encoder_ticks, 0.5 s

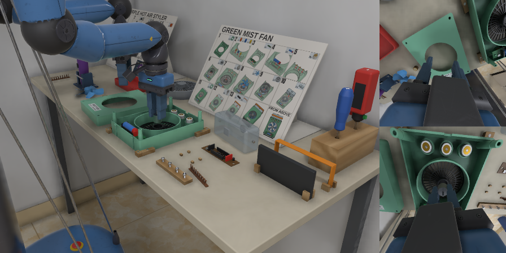R joints -34 -1 87 0 -86 5, 366 -22 62, 0 0 -100, 49 -87 0, 23. L joints -8 -17 111 0 -94 -18, 325 180 114, 0 0 -100, -45 -89 0, 50. Torso joints 805. Base. Camera 85 -911 451, 36 83 -42, 92 -40 0
1660,2038,3034,2050,1072,2102,23,1954,1849,3316,2047,981,1839,50,805,0,0,2048

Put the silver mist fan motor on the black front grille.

1660,2040,3013,2050,1090,2103,14,1954,1849,3316,2047,982,1838,50,805,0,0,2048
